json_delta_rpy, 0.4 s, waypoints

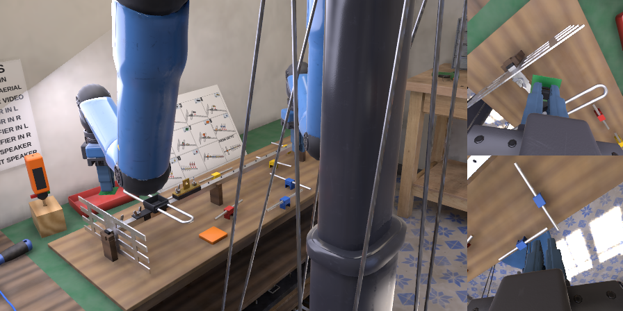R 314 -431 169, 0 0 -100, -42 -91 0, 9. L 526 94 182, 1 0 -100, 70 -71 0, 12. Base. Camera -420 582 666, 65 -65 -38, -72 -69 -4

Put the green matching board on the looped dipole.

{"right": {"position": {"x": 0.0, "y": 0.1, "z": 0.0}, "grip": 0.10}, "left": {"position": {"x": -45.7, "y": -84.4, "z": -26.3}, "rotation": {"roll": -0.1, "pitch": 0.2, "yaw": -37.0}, "grip": 0.00}, "base": {"forward": 0.0, "left": 0.1, "turn_left": 0.0}}
